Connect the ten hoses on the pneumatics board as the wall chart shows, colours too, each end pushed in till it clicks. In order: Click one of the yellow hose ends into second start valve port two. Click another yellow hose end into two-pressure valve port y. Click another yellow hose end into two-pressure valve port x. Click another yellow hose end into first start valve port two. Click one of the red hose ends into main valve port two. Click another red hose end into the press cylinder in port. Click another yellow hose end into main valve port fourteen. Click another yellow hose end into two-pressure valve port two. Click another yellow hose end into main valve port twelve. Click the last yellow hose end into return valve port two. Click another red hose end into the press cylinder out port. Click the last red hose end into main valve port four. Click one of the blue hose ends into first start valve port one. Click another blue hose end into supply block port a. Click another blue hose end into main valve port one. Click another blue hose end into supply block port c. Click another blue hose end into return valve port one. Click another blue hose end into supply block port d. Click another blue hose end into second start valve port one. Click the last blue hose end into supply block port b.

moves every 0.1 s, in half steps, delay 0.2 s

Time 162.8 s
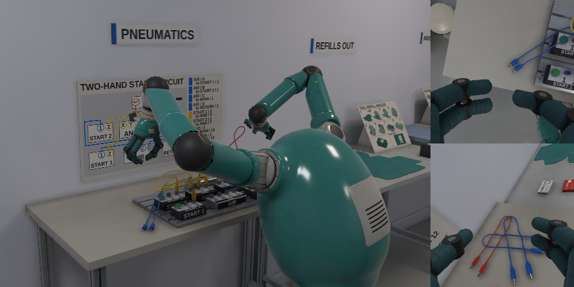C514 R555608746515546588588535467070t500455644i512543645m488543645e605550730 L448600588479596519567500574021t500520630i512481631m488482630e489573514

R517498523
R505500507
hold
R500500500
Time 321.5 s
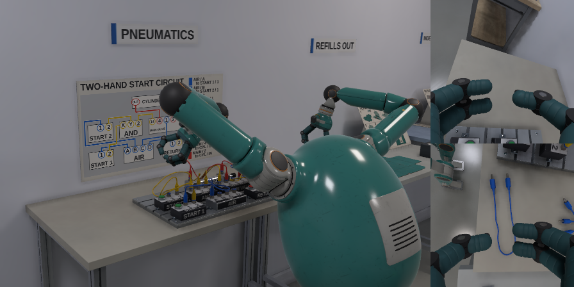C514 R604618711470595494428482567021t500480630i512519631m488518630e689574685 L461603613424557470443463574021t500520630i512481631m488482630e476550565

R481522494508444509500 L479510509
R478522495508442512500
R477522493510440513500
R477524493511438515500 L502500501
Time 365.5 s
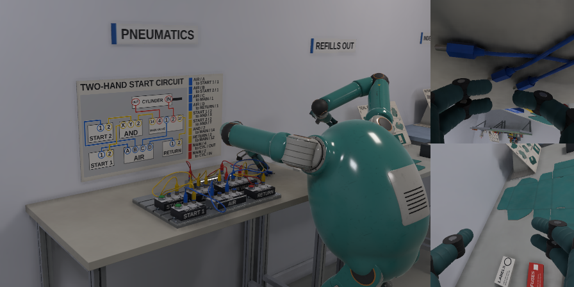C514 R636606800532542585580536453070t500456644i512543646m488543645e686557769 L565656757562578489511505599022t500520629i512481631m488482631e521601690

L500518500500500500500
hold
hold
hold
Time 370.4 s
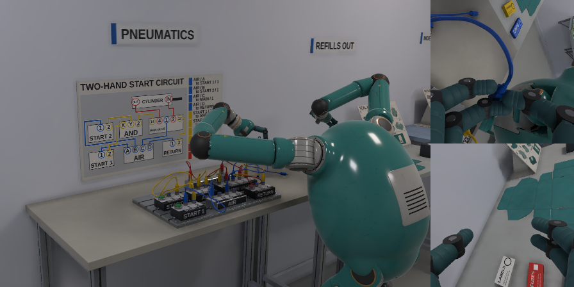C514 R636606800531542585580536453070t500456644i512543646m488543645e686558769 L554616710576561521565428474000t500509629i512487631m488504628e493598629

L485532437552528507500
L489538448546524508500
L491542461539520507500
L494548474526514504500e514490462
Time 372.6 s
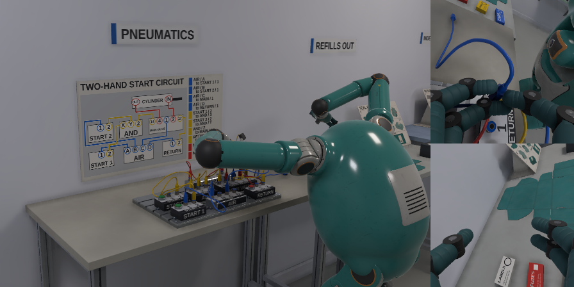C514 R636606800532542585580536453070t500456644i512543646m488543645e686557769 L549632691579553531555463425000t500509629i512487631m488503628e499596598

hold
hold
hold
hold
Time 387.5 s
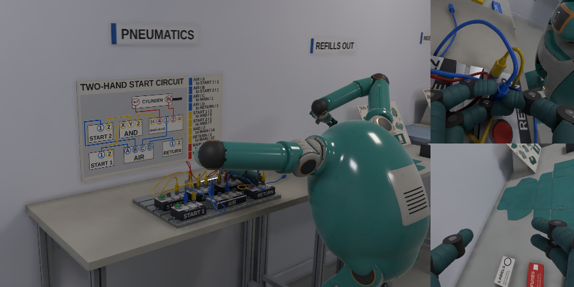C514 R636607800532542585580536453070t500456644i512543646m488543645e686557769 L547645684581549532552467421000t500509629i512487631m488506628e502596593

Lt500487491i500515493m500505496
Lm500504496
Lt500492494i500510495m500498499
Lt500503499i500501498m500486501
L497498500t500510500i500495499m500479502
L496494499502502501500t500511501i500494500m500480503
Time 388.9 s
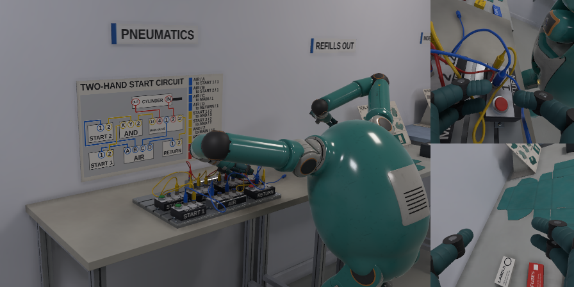C514 R636606800532542585580536453070t500456644i512543646m488543645e686557769 L535636679581549532552467421025t500520630i512481630m488475631e504588591

L518430526461474490500
L525438535454468487500
L530448544451464484500
L535454551451460484500e473538535
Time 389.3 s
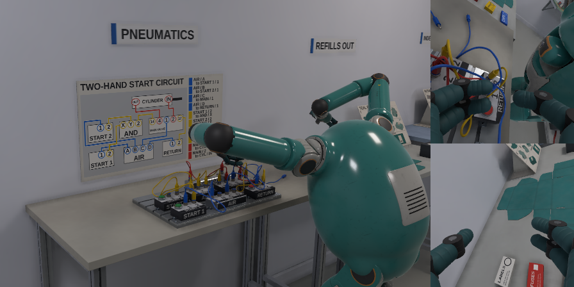C514 R636606800532542585580536453070t500456644i512543646m488543645e686557769 L535622682578553533560448439022t500520630i512482630m488481631e506582590

L539462557451458484500e471534546
L542470559451458484500
L543478560451458484500
L545482565452456483500
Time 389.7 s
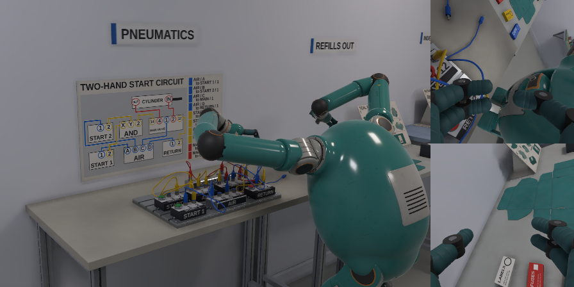C514 R636606800532542585580536453070t500456644i512543646m488543645e686557769 L543613693574557535565426481022t500520630i512482630m488481631e501589597

L545488565452454483500
L545494565453454481500
L545500565455454482500
L543504563455454482500
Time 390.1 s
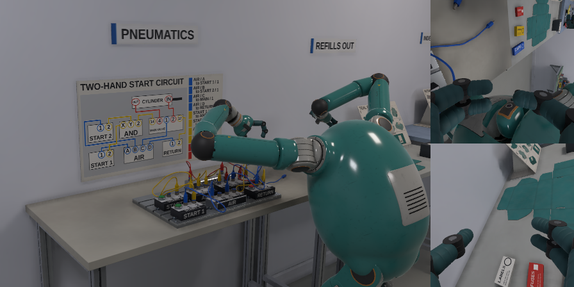C514 R636606800532542585580536453070t500456644i512543646m488543645e686557769 L553610707570561537554421530022t500520630i512482630m488481631e495594613

L543508563456454481500e500478574
L543512563457452482500e504476572
L542518562459452483500e507480569
L542524562457450482500
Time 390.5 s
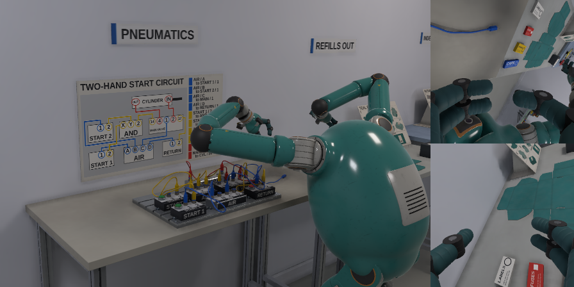C514 R636607800532542585580536452070t500456644i512543646m488543645e686557769 L563611721566565538527432569022t500520630i512482630m488481631e494592630

L542530559459450481500
L540536558460450482500
L538540554462450480500
L535546551462448480500
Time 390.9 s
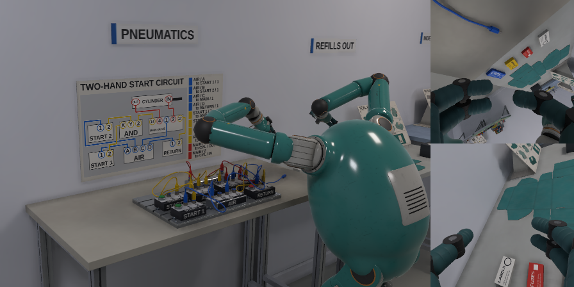C514 R636606800532542585580536453070t500456644i512543646m488543645e686557769 L572617734560569540491457590022t500520630i512482630m488481631e496588646

L532554546463448482500
L527556542464448480500
L524562534466448481500
L519564527469450481500
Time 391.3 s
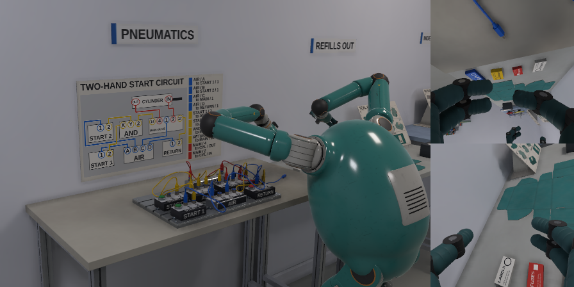C514 R636606800532542585580536453070t500456644i512543646m488543645e686557769 L579628745555573541453486587022t500520630i512482630m488481631e501586660

L516564521472454484500e518498534
L511564515476460485500e517502530
L506560508485474490500e510514522
L502552504493488496500e505520515
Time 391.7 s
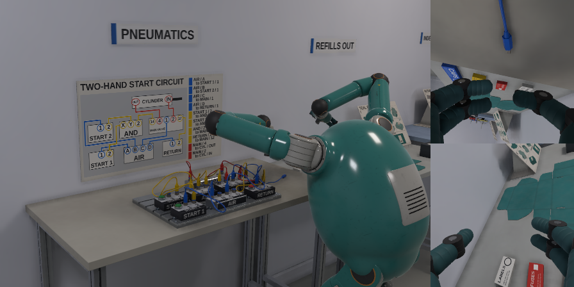C514 R636606800532542585580536453070t500456644i512543646m488543645e686557768 L583641751550576543425512565022t500520630i512482630m488481631e505586668

L502530501497496497500e502512507
L500512500
hold
hold
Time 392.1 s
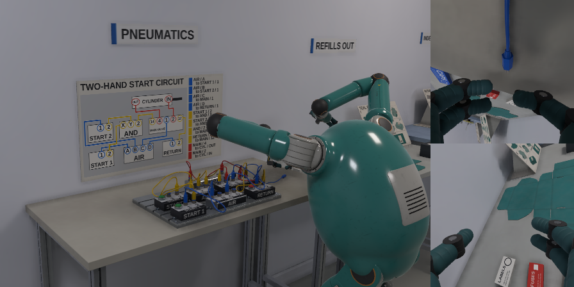C514 R636606800532542585580536453070t500456644i512543646m488543645e686557768 L584651751549576543420519558022t500520630i512482630m488481631e507589672

L503522497500502503500
L502544494500504503500
L501544496500504500500
L501532498
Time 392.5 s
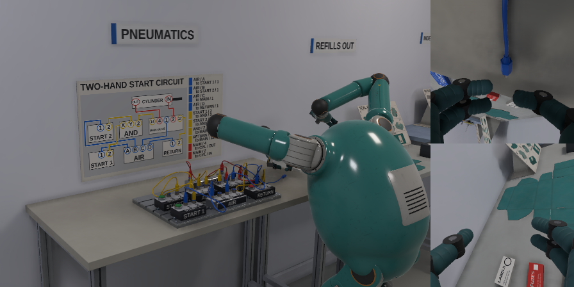C514 R636606800532542585580536453070t500456644i512543646m488543645e686557769 L584654751548577542421518558022t500520630i512482630m488481631e507590672

L500522500
L500516500
L500508500
hold
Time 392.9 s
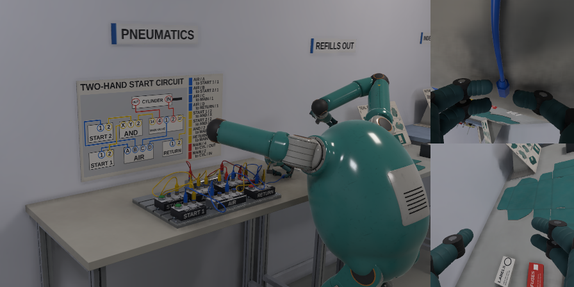C514 R636606800532542585580536453070t500456644i512543646m488543645e686557769 L584660751549576542422518559022t500520630i512482630m488481631e507594673

hold
Lt500496500i500505500m500505500
hold
Li500505500m500505500
Lt500496500i500505500m500505500
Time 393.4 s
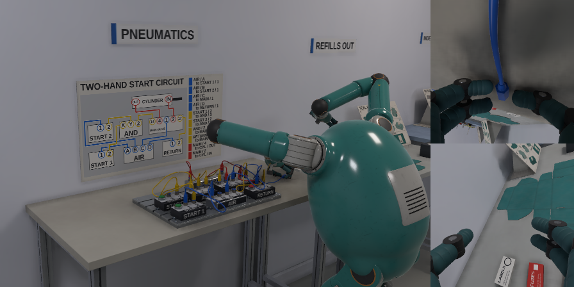C514 R636606800532542585580536453070t500456644i512543646m488543645e686557769 L584661751549576542422518559020t500519630i512483630m488482631e507595673

Li500505500m500505500
Lt500496500m500505500
Lt500501499i500500501m500505499
Li500499500m500505500
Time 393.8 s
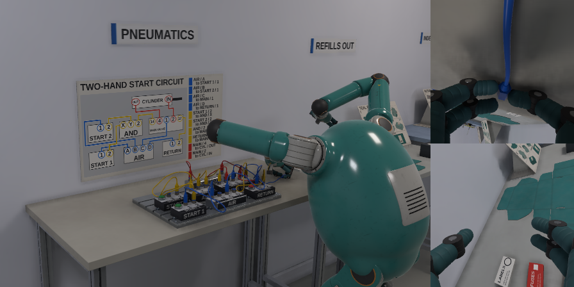C514 R636606800532542585580536453070t500456644i512543646m488543645e686557769 L584661751549576542422518559009t500515630i512488630m488489631e507595673

Lt500497498i500502499m500502499
Lt500488494i500509496m500507496
Lt500483490i500514493m500511492
Lt500483488i500516491m500511492
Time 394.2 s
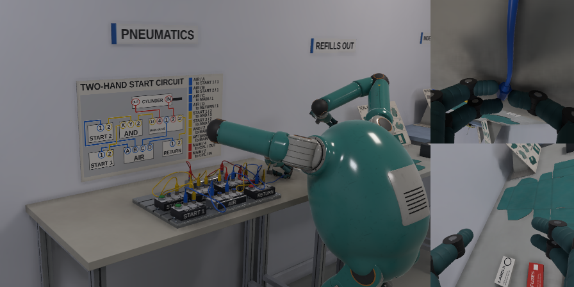C514 R636606800532542585580536453070t500456644i512543646m488543645e686557769 L584661751549576542422518559006t500514629i512488630m488494630e507595673

Lt500484488i500518489
Lt500483488i500520488m500507496
hold
hold
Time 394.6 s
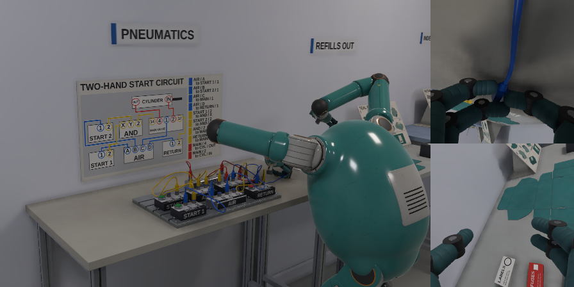C514 R636606800532542585580536453070t500456644i512543646m488543645e686557769 L584661751549576542422518559000t500510628i512487631m488501625e507595673

hold
L500498500
L500490500
L502478501t500484489i500521488m500506496
L502468501t500487492i500518490m500503498
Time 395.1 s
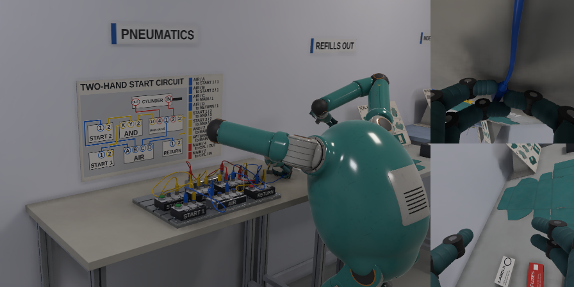C514 R636606800532542585580536453070t500456644i512543646m488543645e686557769 L584661751549577542422518559000t500510629i512487631m488502626e507595673

L500456500t500491495i500515492m500501500
L500446500498498499500t500493496i500514493m500499501
L502428501494492492500
L500412500486484485500t500492495e500460487
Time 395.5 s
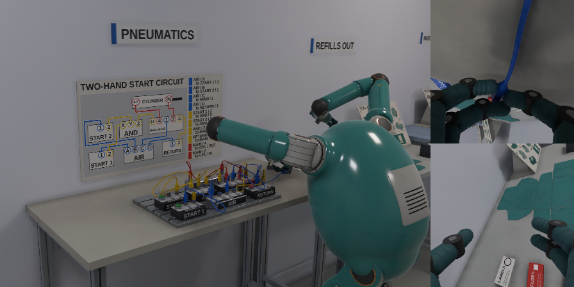C514 R636606800532542585580536453070t500456644i512543646m488543645e686557769 L584654751549576542422518559000t500510629i512487631m488502627e507591672

L499404502482478482500e502454486
L502406501480476480500t500491494i500514492m500501499
L502406501480478477500t500489493i500516491m500503498
L500408500481480479500i500515491
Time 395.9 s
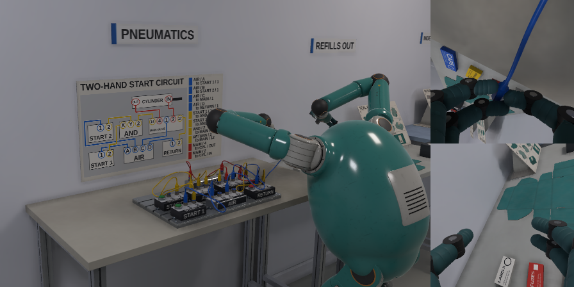C514 R636606800532542585580536453070t500456644i512543646m488543645e686558769 L584636751551576540418530548000t500510630i512488632m488501627e507583669

L499422502485484484500t500492495i500513493m500501500
L499446502489490491500
L500472500
L500490500498498499500m500500499
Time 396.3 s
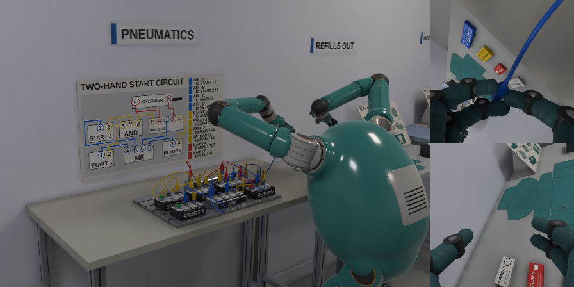C514 R636606800532542585580536453070t500456644i512543646m488543645e686558769 L584617751556573538417547531000t500510630i512488632m488501627e508576667

hold
hold
hold
Lt500490494i500515492m500502499
